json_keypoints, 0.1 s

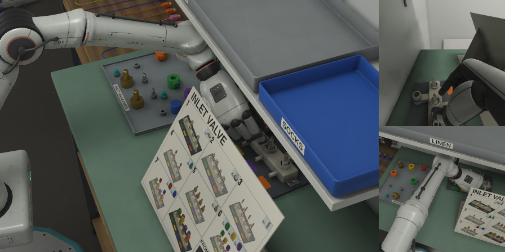R 798 -84 88, 56 -10 -82, -14 -99 2, 19, tips 22 38 177, 22 94 178, 9 63 96, -14 58 85, -31 57 77. Base. Camera 407 -1131 1130, 14 72 -68, 98 -22 -3
{"arm": {"points": [731.0, -71.6, 187.0, 801.1, -64.4, 87.9, 795.6, -102.8, 88.8], "thumb": [21.7, 38.2, 176.8], "index": [21.9, 94.0, 178.5], "middle": [9.3, 62.6, 96.3], "ring": [-13.8, 57.8, 85.0], "little": [-30.9, 56.6, 77.3]}, "base": [0.0, 0.0, 0.000]}

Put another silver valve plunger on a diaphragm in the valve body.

{"arm": {"points": [697.3, -35.2, 195.2, 767.3, -23.9, 96.0, 762.3, -67.1, 97.0], "thumb": [21.7, 35.0, 176.8], "index": [21.4, 97.5, 178.5], "middle": [8.3, 63.6, 101.3], "ring": [-13.8, 57.4, 90.1], "little": [-30.9, 56.6, 81.3]}, "base": [-0.1, 0.2, 0.000]}
